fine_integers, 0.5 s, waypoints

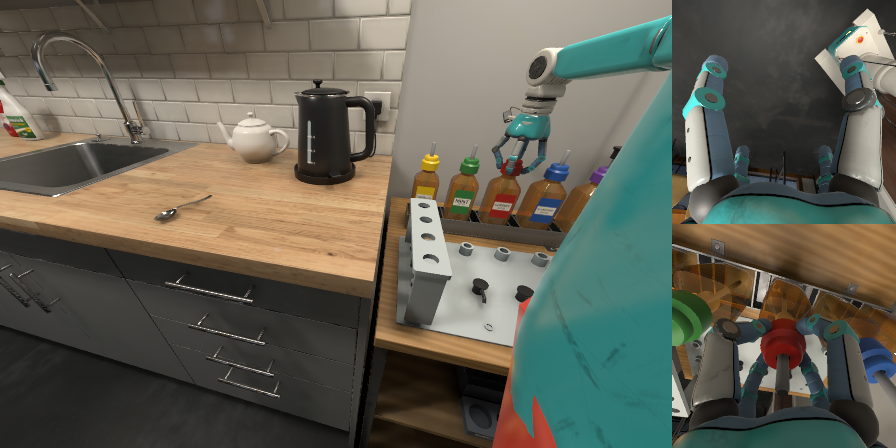R 211 -809 202, 0 0 -100, -100 1 0, 37, tips 0 -26 123, 25 0 123, 0 25 122, -26 0 123. L 507 315 290, 0 0 -100, 0 -100 0, 126, tips 0 73 123, 73 0 123, 0 -73 123, -73 0 123. Base. Head -47 33. Camera 136 -65 415, 57 -61 -54, -73 -68 0
21118,-80921,20246,22117,-22308,52,3729,0,-2580,12276,2493,0,12268,0,2489,12244,-2580,0,12257,50671,31506,29028,-31415,0,24,12610,0,7271,12312,7280,0,12308,0,-7279,12309,-7280,0,12308,0,0,0,-8214,5750

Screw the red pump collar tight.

21130,-80873,20225,23293,-21051,37,4743,0,-3157,12288,3009,0,12308,0,3088,12278,-3148,0,12282,50677,31524,29054,-31417,0,15,12610,0,7273,12311,7282,0,12307,0,-7282,12307,-7282,0,12307,1,-6,2,-8210,5752
